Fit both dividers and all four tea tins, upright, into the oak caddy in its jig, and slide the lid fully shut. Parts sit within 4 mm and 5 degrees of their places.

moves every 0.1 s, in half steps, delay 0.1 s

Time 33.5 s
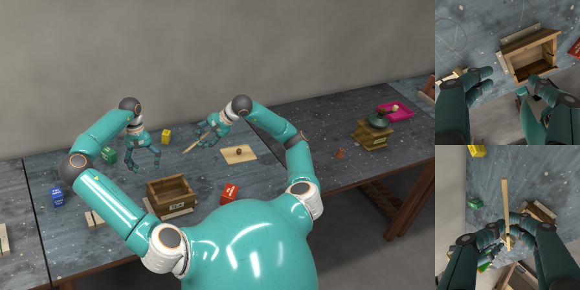C540 R515754545452587513573548452000t500491644i512507646m488507646e601745555 L469765520523596486597478508053t500541646i512471647m488471647e430715458

R446538422470538468500e409438490 L470512468495488509500t500488500i500506500m500506500
R448540422467538471500e411458484 L470514468495488509500t500488500i500505500m500505500
R449540426466536475500e416482480 L467516470495488509500t500487500
R458540438468532480500 L467516470496488507500t500496499i500505499m500505499
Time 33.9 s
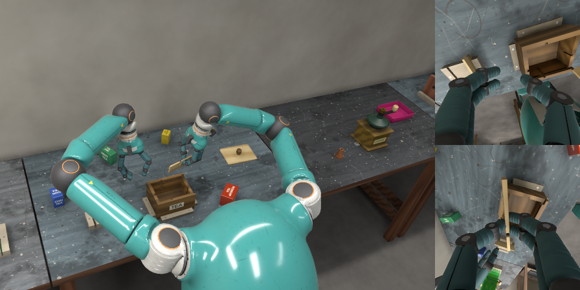C540 R504762528477597503564518425000t500491644i512507646m488507646e581732553 L462768513518597485597484518029t500527646i512481647m488481647e427715452

R470536454473526484500 L470514468496488507500t500489496i500511497m500511497
R485534475480518490500 L470518468495488509500t500497499i500502499m500502499
R492522491487512496500 L471514471497488510500t500490497i500505498m500505498
R498510499 L474516474497488510500t500501502i500494501m500494501
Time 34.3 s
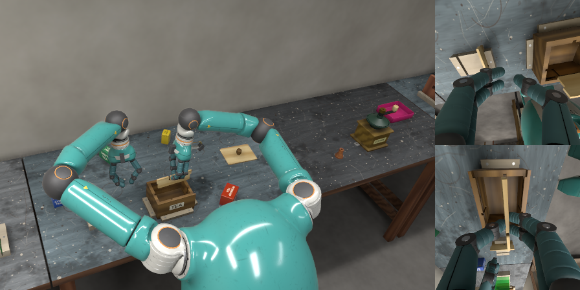C540 R497770517488598487549494413000t500491644i512507646m488507646e570735549 L455772507514598483596491527011t500517643i512489645m488489645e424716445

L476518474498488508500
L480520477496490507500
R500500500 L483520480496490507500i500498501
L485520481498490508500
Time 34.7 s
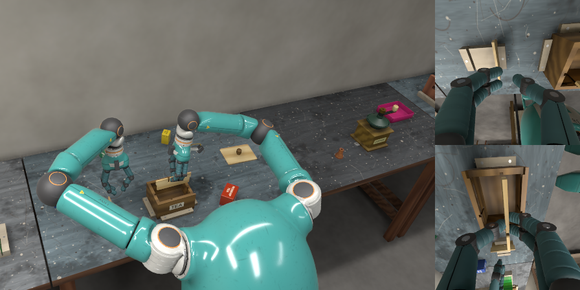C540 R497771517488598485547492412000t500491644i512507646m488507646e570736550 L450776501509598482593498536016t500517645i512484646m488484646e422716440

L485520481498490506500
L489518486498492506500
Rt500523487m500479489 L494514492499494504500
L497512495499496504500
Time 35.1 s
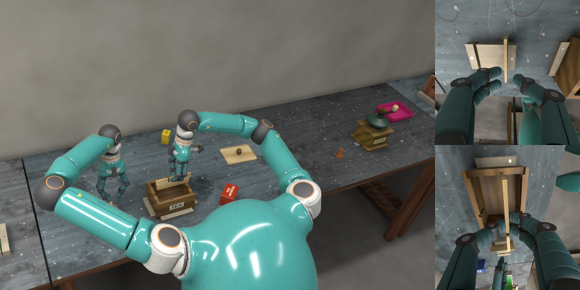C540 R497771517488598485547492412000t500491644i512507646m488507646e570736550 L447780498506598481591503542018t500518645i512483647m488483646e421717437

L499510496
L501510496499498502500
L501510498499496502500
hold
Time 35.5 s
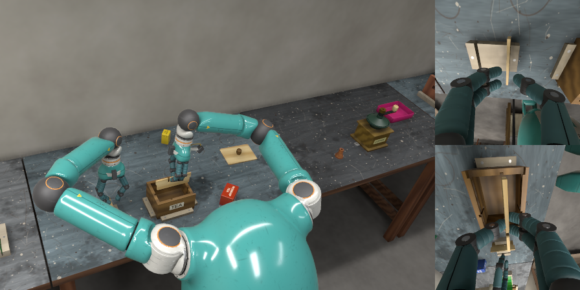C540 R497771517488598485547492412000t500491644i512507646m488507646e570736550 L446782497504598480590505544017t500518645i512483647m488483646e421718437

L500502500
hold
hold
R498508499
R496518501
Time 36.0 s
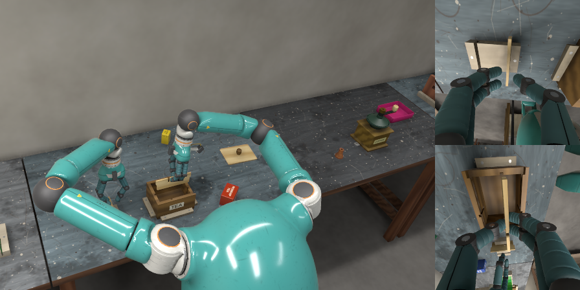C540 R497771517488598485547492412000t500491644i512507646m488507646e570736550 L446783496504598480589506545017t500518645i512483647m488483646e420718437

R498526501
R500528500
R500528500
R498526499
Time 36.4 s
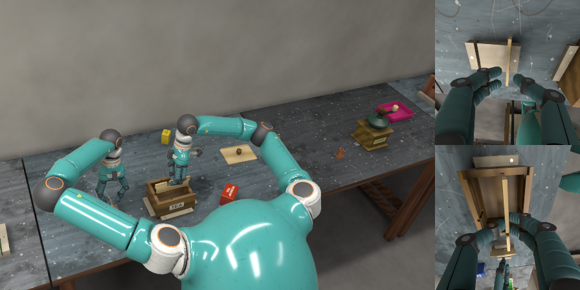C540 R496777517488598485547492412000t500491644i512507646m488507646e571739550 L446783496504598480589505545017t500518645i512483647m488483646e420718437

R500526500
R500524500
R500514500
hold
